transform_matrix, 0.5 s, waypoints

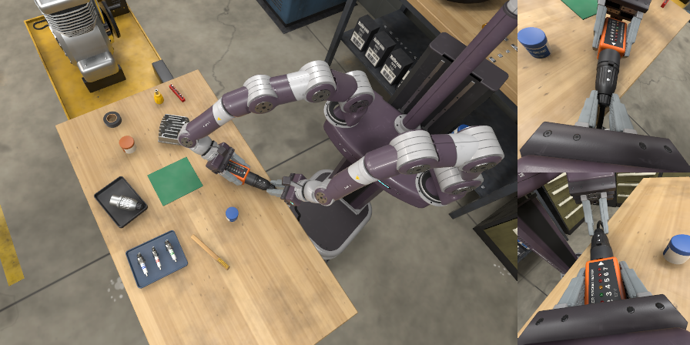R 427 -299 29, -30 78 -55, 93 36 1, 56. L 384 -187 28, 21 -67 -71, -93 -37 7, 24. Base. Camera 773 -1 1060, -35 -23 -91, -70 71 9
right matrix: -0.202 0.934 -0.296 0.427 0.507 0.358 0.784 -0.299 0.838 0.008 -0.546 0.029; gripper: 0.056
left matrix: 0.308 -0.927 0.212 0.384 -0.644 -0.367 -0.671 -0.187 0.701 0.070 -0.710 0.028; gripper: 0.024
base: 0.000 0.000 0.000

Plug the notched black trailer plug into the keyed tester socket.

right matrix: -0.191 0.937 -0.291 0.426 0.495 0.348 0.796 -0.292 0.847 0.008 -0.531 0.026; gripper: 0.046
left matrix: 0.291 -0.935 0.201 0.388 -0.635 -0.346 -0.690 -0.196 0.715 0.074 -0.695 0.028; gripper: 0.000
base: 0.000 0.000 0.001
